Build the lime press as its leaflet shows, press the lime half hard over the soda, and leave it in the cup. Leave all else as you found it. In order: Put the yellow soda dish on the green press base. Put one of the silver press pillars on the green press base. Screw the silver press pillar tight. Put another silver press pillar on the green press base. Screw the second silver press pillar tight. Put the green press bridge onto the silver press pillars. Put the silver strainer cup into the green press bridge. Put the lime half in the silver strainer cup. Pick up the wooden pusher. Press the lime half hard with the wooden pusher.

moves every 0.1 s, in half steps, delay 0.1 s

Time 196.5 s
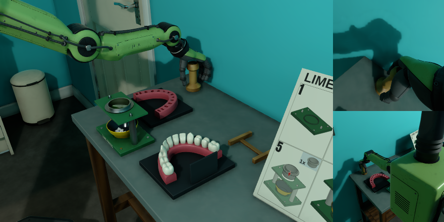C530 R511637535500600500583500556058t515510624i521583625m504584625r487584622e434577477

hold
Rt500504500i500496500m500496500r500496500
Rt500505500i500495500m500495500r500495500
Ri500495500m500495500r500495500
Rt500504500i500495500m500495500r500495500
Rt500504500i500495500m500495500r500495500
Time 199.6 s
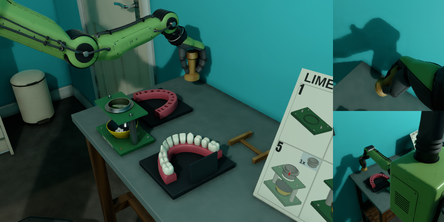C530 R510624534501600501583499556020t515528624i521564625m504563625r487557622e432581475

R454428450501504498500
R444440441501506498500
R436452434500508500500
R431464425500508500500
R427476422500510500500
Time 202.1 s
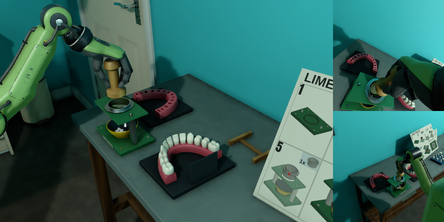C530 R456602465504600501595496532020t515529624i521564625m503562625r487557622e385602425

hold
R495496497
hold
hold
hold
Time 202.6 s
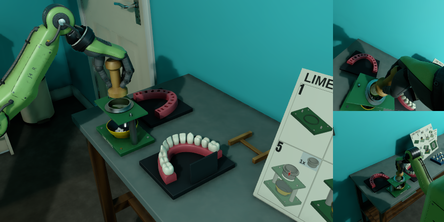C530 R457602465504600501595496532020t515529624i521564625m503562625r487557622e386602426

hold
R498500500t502526491i500482494
R496510499
R494518501500500500500
R492522500502500498500
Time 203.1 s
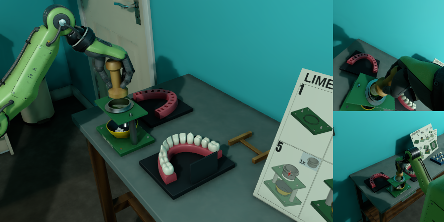C530 R457603465504600501595496532019t515529624i522563626m503562625r487557622e385602425

R494518501
R496512499
R498506500
hold
hold
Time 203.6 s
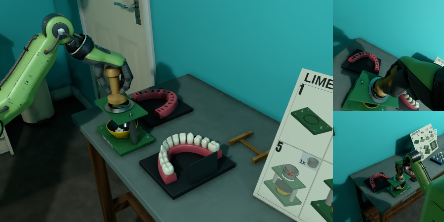C530 R455607465505600502595495532019t514529624i522563626m503562625r487557622e382604424

hold
R500502500500498500500
R500506502
R500510502498498500500
R502510502
R502510500t504526490i498482493
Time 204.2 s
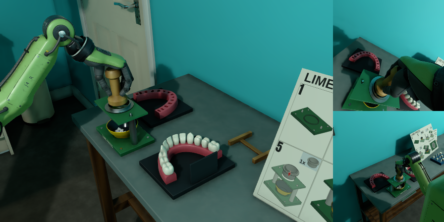C530 R455608465505600501594495533019t514529624i522563626m503562625r487557622e381604424

R500510500500498500500
R498510500
R498510500
R500508500
hold
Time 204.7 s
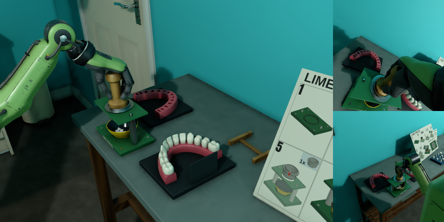C530 R455611465505600501594495534019t515528624i522563626m503562625r487557622e380605423

hold
R500500500
hold
R500502500
R500506500
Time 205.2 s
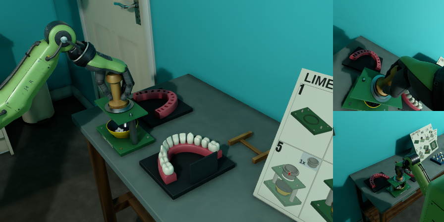C530 R456611465505600501594495534019t515528624i522563626m503562625r487557622e380605423

R498510500
R498510500
R498514500
R500518500
R500522500
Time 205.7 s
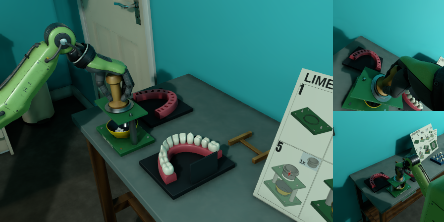C530 R455612465506600501594494534019t515528624i522563625m503562625r487557622e379605422

R498524500
R498528498t505527491m502492497
R498532498
Rt503528490i498484495
R498532500
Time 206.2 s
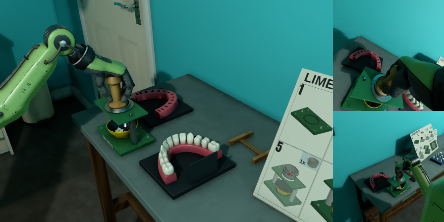C530 R455613465507600502594493534019t516528624i522562625m504562624r487557622e378605422

hold
hold
hold
hold
hold
